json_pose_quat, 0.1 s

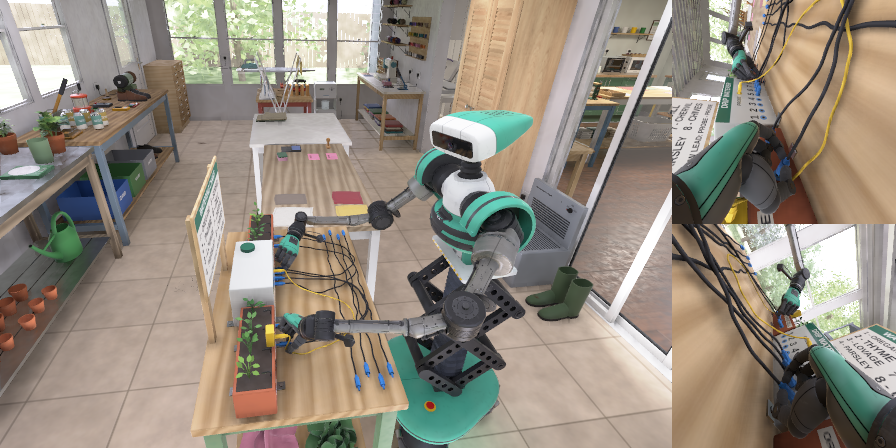R 658 -94 29, 51 39 -77, -5 91 42, 2, tips 18 34 106, 19 57 108, 6 45 63, -10 43 56, -22 42 51. L 654 266 35, 58 -1 -81, 1 100 0, 3, tips 18 -33 107, 19 -57 109, 6 -46 62, -10 -43 55, -22 -42 50. Base. Camera 640 1030 864, -14 -86 -49, -99 14 3
{"right": {"position": [0.658, -0.094, 0.029], "rotation": [0.265, 0.033, 0.939, 0.215], "gripper": 0.002, "thumb": [0.018, 0.034, 0.106], "index": [0.019, 0.057, 0.108], "middle": [0.006, 0.045, 0.063], "ring": [-0.010, 0.043, 0.056], "little": [-0.022, 0.042, 0.051]}, "left": {"position": [0.654, 0.266, 0.035], "rotation": [0.305, 0.002, 0.952, -0.003], "gripper": 0.003, "thumb": [0.018, -0.033, 0.107], "index": [0.019, -0.057, 0.109], "middle": [0.006, -0.046, 0.062], "ring": [-0.010, -0.043, 0.055], "little": [-0.022, -0.042, 0.050]}, "base": [0.000, 0.000, 0.000]}

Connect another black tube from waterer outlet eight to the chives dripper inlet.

{"right": {"position": [0.663, -0.095, 0.032], "rotation": [0.286, 0.051, 0.924, 0.247], "gripper": 0.000, "thumb": [0.019, 0.043, 0.101], "index": [0.020, 0.047, 0.102], "ring": [-0.010, 0.044, 0.056]}, "left": {"position": [0.659, 0.267, 0.036], "rotation": [0.312, -0.007, 0.949, -0.031], "gripper": 0.000, "thumb": [0.019, -0.042, 0.103], "index": [0.020, -0.049, 0.104], "ring": [-0.010, -0.044, 0.056]}}
